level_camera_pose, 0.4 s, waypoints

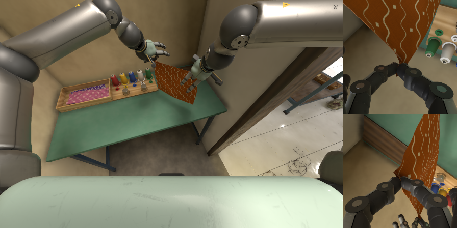R 117 346 468, -7 74 66, -61 49 -62, 0, tips 0 -6 145, 23 88 141, 0 6 148, -23 78 145. L -95 348 599, 22 74 63, -88 44 -21, 0, tips 0 4 145, 23 -77 145, 0 -7 148, -23 -78 145. Base. Head 0 56. Camera 1460, 0 83 56, 100 0 0
R529586367493574566439549438000t500500500i500500500m500500500r500500500 L476587400522574563412544479000t500500500i500500500m500500500r500500500 B500500500 E500500

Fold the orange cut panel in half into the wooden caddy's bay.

R517585362490574566433544441000t500516492i500501499m500472484 L469586402521574564408538487000t500486493i500500501m500527485 B500500499
